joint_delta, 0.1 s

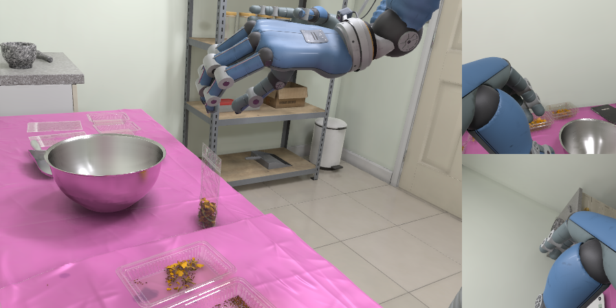R joints 142 37 -1 122 -42 64 85, 751 -325 437, 60 79 11, 80 -60 -7, 154, tips 26 -17 196, 37 167 199, 7 168 200, -22 168 194. L joints 143 -10 19 124 51 61 15, 735 184 302, 66 -7 -75, -56 -71 -43, 59, tips 26 -32 198, 37 -118 199, 7 -117 199, -22 -119 194. Torso joints 224. Camera 528 892 466, 24 -90 -36, -96 -28 8

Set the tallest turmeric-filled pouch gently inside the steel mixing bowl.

R500500500500499500500500 L467481562426625489312501t500501500i500500500m500500500r500500500
